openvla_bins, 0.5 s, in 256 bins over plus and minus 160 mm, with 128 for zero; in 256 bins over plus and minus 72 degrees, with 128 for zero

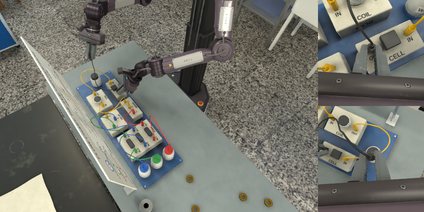R -333 -242 1120, -22 86 47, -92 -34 20, 12. L -204 -77 1187, -64 46 62, -11 -85 52, 11. Base. Camera 1046, 1 -52 -85

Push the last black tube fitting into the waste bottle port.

127 132 131 128 128 128 0 127 128 130 128 129 128 60 128 128 128
